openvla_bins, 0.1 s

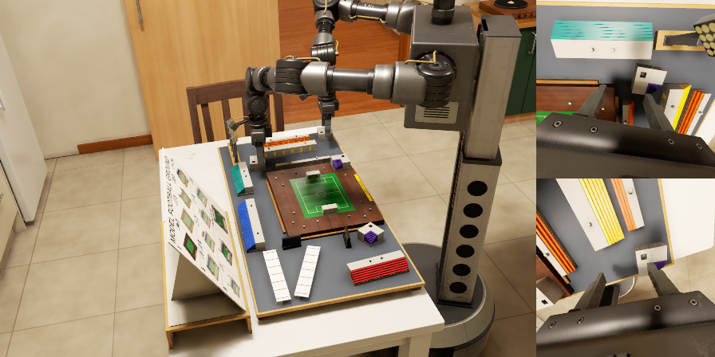R 219 -190 2027, 6 83 55, -6 -55 83, 71. L -25 -82 1881, 7 83 56, 2 -56 83, 64. Base. Camera 1090, -6 -83 -56

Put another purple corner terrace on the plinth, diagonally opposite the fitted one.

126 124 138 128 130 129 165 122 127 137 128 126 126 148 128 128 128
